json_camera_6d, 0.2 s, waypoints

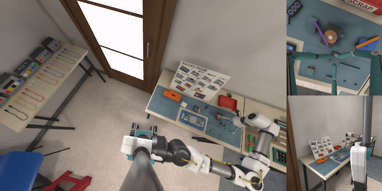R 739 262 888, 0 37 93, 82 53 -21, 28, tips 0 -21 167, 18 10 167, -17 10 168. Base. Camera 946, -1 -36 -93
{"arm": {"position": [0.739, 0.262, 0.888], "rotation": [0.569, -0.766, 0.300, 0.822, 0.529, -0.209], "gripper": 0.028, "thumb": [0.000, -0.021, 0.167], "index": [0.018, 0.010, 0.167], "middle": [-0.017, 0.010, 0.168]}, "base": [0.000, 0.000, 0.000]}

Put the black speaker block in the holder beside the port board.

{"arm": {"position": [0.742, 0.266, 0.897], "rotation": [0.557, -0.775, 0.299, 0.830, 0.516, -0.210], "gripper": 0.028, "thumb": [0.000, -0.021, 0.168], "index": [0.017, 0.010, 0.167], "middle": [-0.017, 0.010, 0.168]}, "base": [0.000, 0.000, 0.000]}
